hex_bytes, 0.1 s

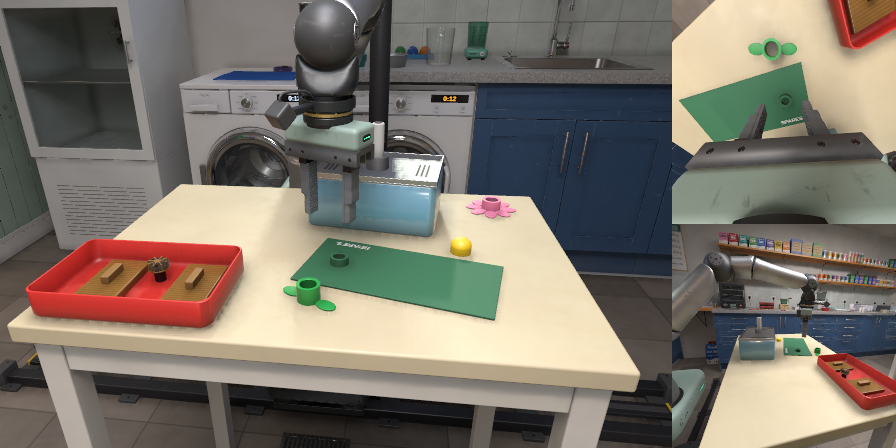R -11 258 622, 0 100 1, -84 -1 54, 51. Camera 360, 0 41 91, 100 1 0

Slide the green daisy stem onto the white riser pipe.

8F97BD87A7FD7FA85988A
